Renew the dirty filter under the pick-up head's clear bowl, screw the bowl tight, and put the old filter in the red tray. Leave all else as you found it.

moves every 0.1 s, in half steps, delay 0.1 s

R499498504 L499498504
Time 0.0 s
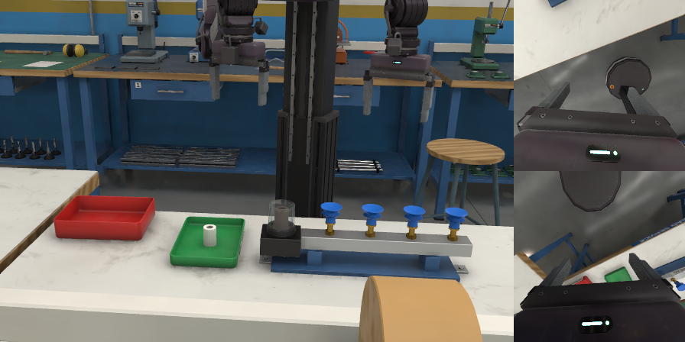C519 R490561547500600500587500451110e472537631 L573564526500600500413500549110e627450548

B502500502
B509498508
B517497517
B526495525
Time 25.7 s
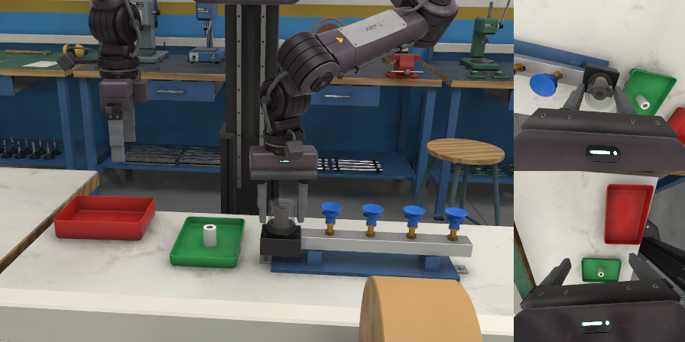C519 R442569478500600500493500600110e384468511 L512597466500600500400500505055e575510501

L502498501500608500500
L502500501500608500500
L501498503500608500500
L501498503500610500500e494472479
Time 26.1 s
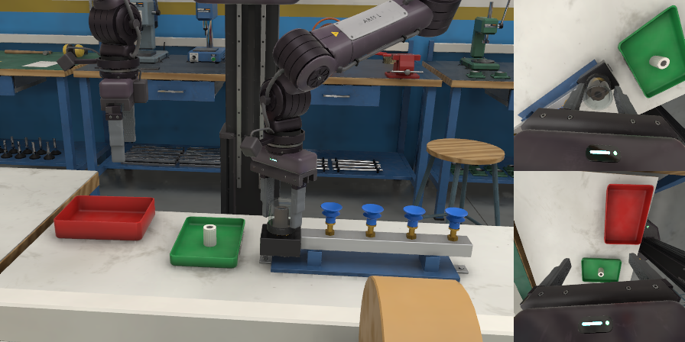C519 R442569478500600500493500600110e384468511 L512597466500600500436500577055e575505497

L501498503500610500500
L501498503500610500500
L499498502500608500500
L501498503500608500500
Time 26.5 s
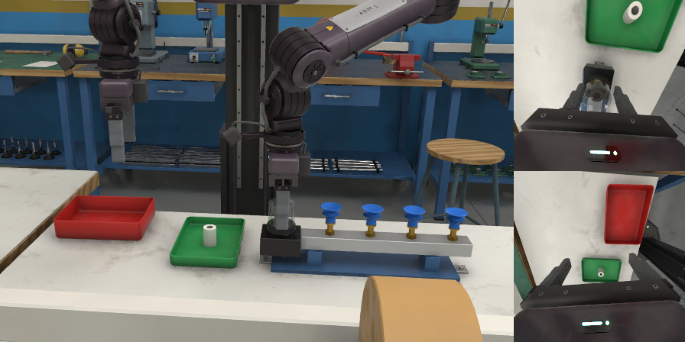C519 R442569478500600500493500600110e384468511 L512597466500600500514500599055e575499493

L501498503500610500500
L501498503500610500500e486468479
L499498502500608500500
L499498502500608500500
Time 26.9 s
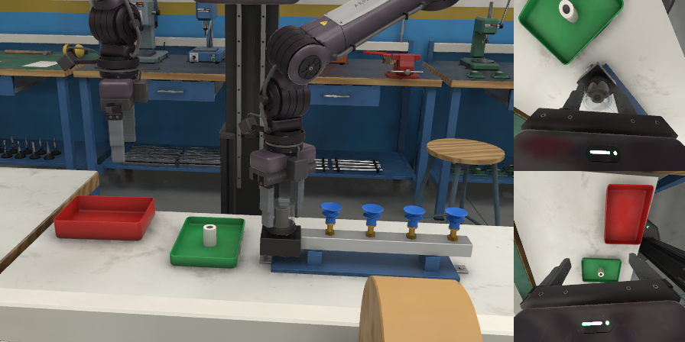C519 R442569478500600500493500600110e384468511 L512597466500600500583500556055e573493489

L501500503500610500500
L501500503500610500500
L501498503500608500500
L502498501500608500500e480466485
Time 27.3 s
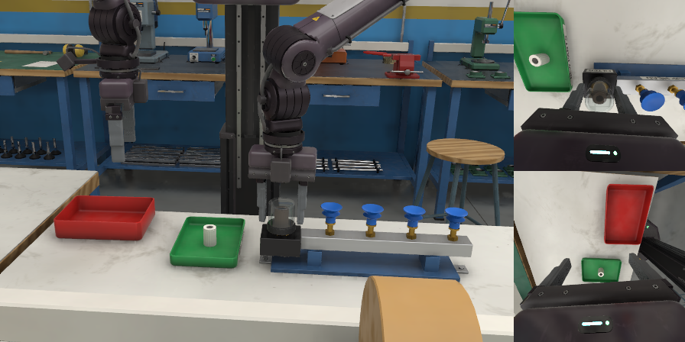C519 R442569478500600500493500600110e384469511 L512597466500600500599500486055e571487486

L502498501500608500500
L501498503500608500500
L501498503500610500500e484480492
L501498503500610500500e489490496
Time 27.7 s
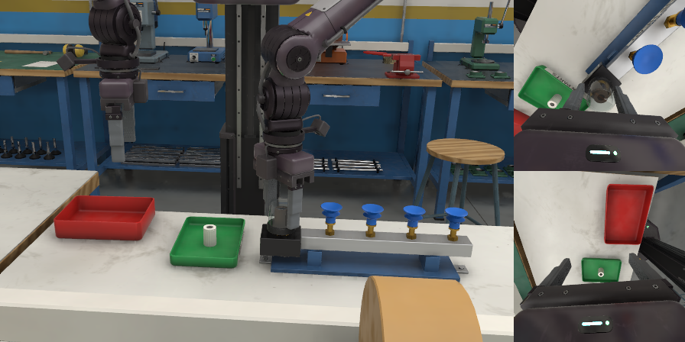C519 R442569478500600500493500600110e384468511 L512597466501600500548500412055e567480483

L501498503502608501500e494496498
L502498501502608501500e498502499
L502498501500610500500
L501500503500610500500
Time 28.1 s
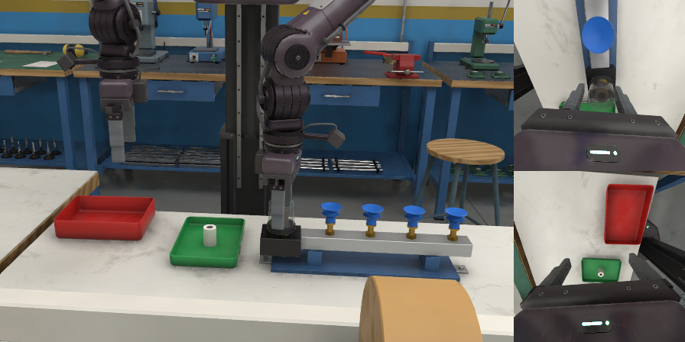C519 R442569479500600500493500600110e384469511 L512597466500600500467500406055e566478483

L499500502500602500500
L501498503500588500500
L501498503500564500500
L501498503500532500500
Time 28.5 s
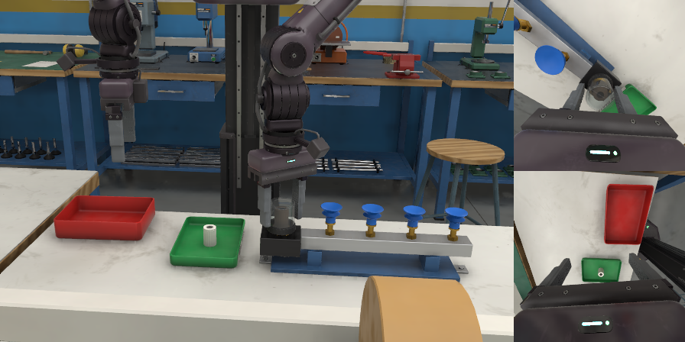C519 R442569478500600500493500600110e384468511 L512597466500600500411500455055e561472481

hold
hold
L503500503500498500483
hold
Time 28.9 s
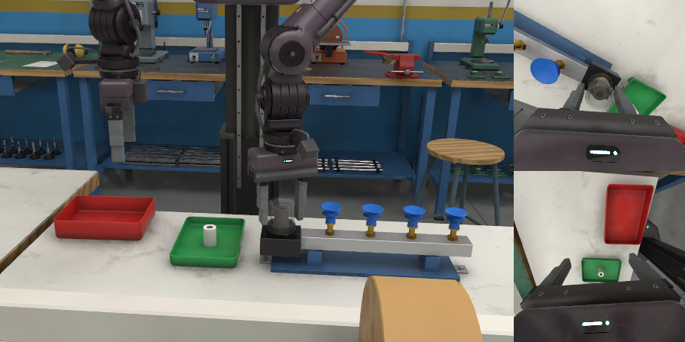C519 R442569478500600500493500600110e384468511 L512597466500600500405500469055e559471481

L502498501
hold
hold
L504498501500500500500
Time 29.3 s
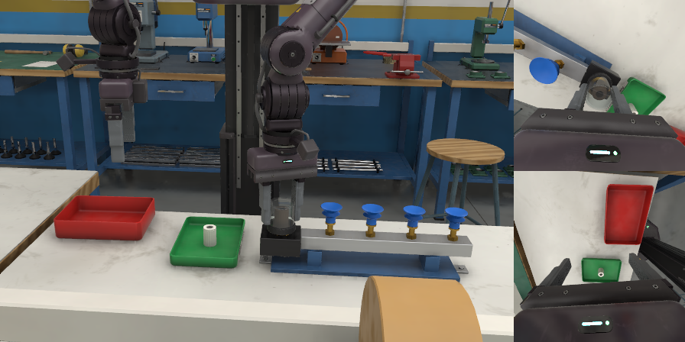C519 R442569478500600500493500600110e384468511 L511597466500600500405500468045e560471481

L504498501500498500500
L504498501500476500490
L504498501500446500500
L504498501500420500500
L506498502500404500500
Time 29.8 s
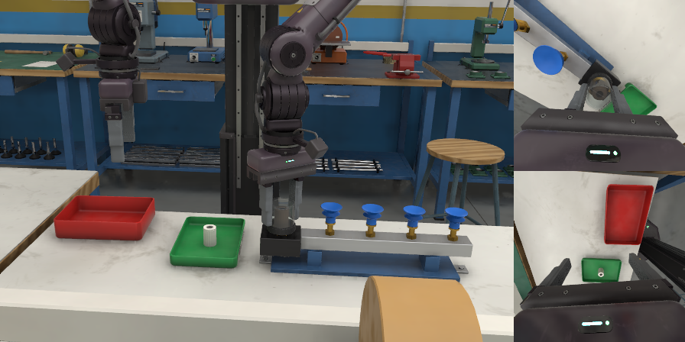C519 R442569478500600500493500600110e384468511 L511597466500600500417500444044e561473481

L505498504500396500500
L507498504500394500500
L509498505500392500500
L508498507500392500500e516526509
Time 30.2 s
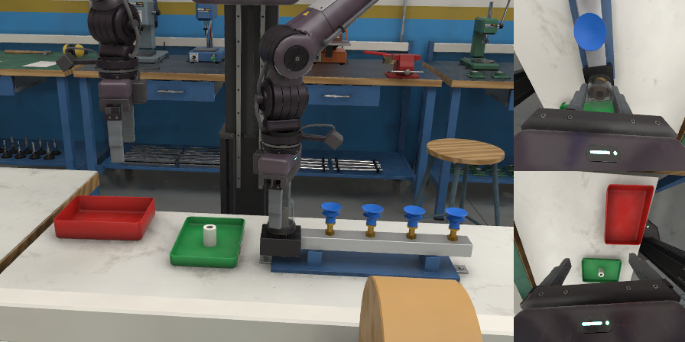C519 R442569478500600500493500600110e384468511 L511597465500600500481500402044e566480483

L510498509500394500500
L510498509500394500500
L509498511500394500500
L508498513500394500500
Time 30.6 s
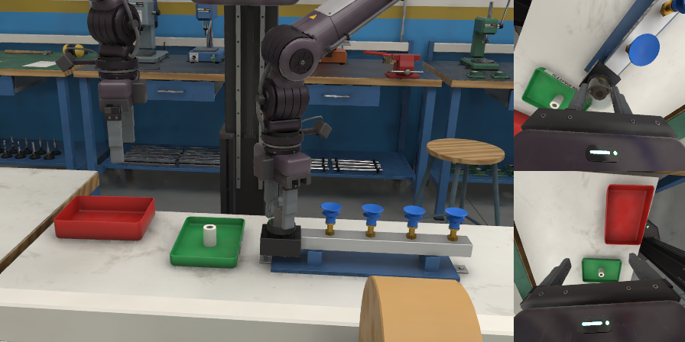C519 R442569478500600500494500600110e384469511 L511597465500600500558500418044e570485485

L508498515501394498500
L508498515501394498500
L505498516500394500500
L504498518500394500500
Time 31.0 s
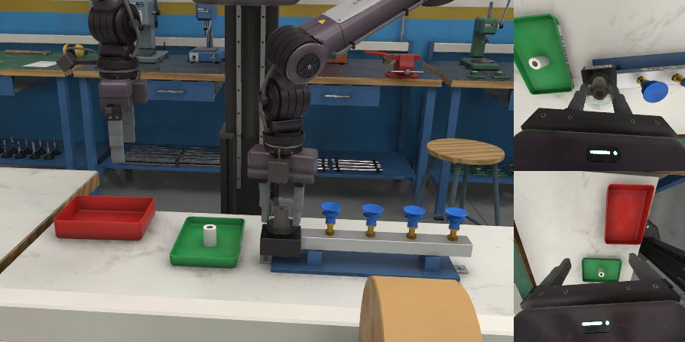C519 R442569478500600500493500600110e384469511 L512596464500600499599500485044e573492489

L503498518502394501500
L501498517502396501500
L499498516502394501500
L499498516502394501500e496522511
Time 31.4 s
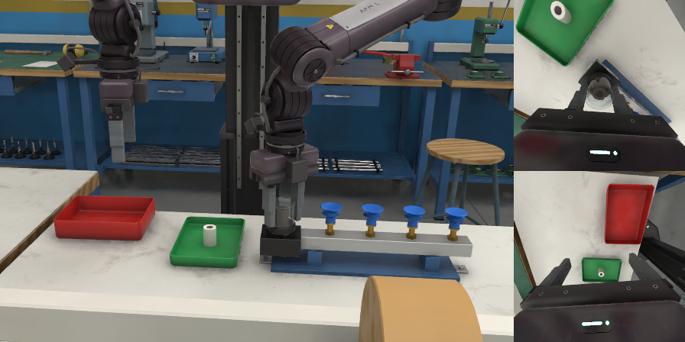C519 R442569478500600500493500600110e384469511 L512596464500600499579500561044e575498493

L497498516502396501500
L495498515502396501500
L496498513502394501500
L494498513501394503500
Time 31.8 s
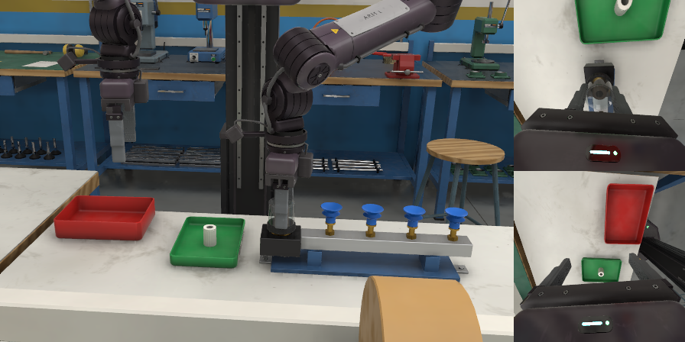C519 R442569478500600500493500600110e384469511 L513596465501600500511500599044e576503496

L494498511499394502500
L493498508499394502500
L494498506499394502500e493512508
L494498504499394502500e494502500
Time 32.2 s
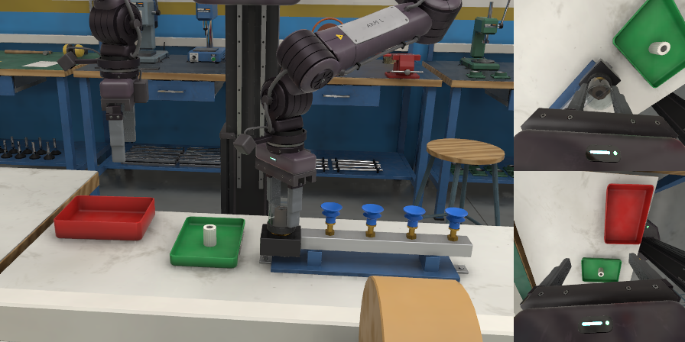C519 R442569478500600500493500600110e384469511 L513596466501600500436500577044e575509500

L496498505499394502500e496502501
L497498503499396502500e496502499
L499498502498400499500
L499498502498406499500
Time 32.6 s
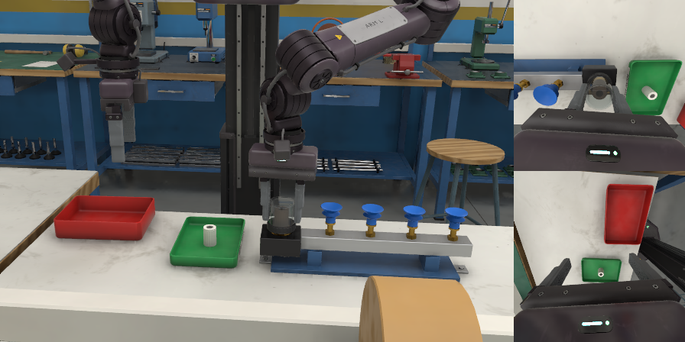C519 R442569478500600500493500600110e384468511 L512596466500600500400500508044e575509500

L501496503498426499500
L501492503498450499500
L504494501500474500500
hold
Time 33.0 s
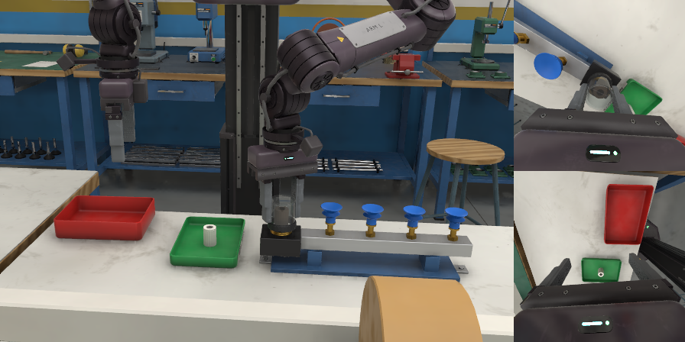C519 R442569479500600500493500600110e384469511 L512595466501600500408500460044e574512502

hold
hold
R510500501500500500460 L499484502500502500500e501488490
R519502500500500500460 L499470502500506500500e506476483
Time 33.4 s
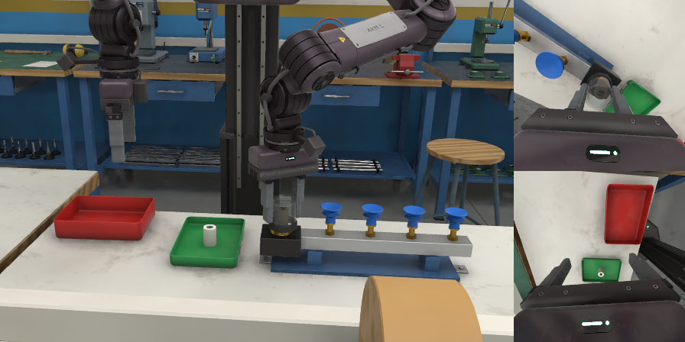C519 R442569478500600500494500600110e384469511 L512595466500600500409500459044e574512502

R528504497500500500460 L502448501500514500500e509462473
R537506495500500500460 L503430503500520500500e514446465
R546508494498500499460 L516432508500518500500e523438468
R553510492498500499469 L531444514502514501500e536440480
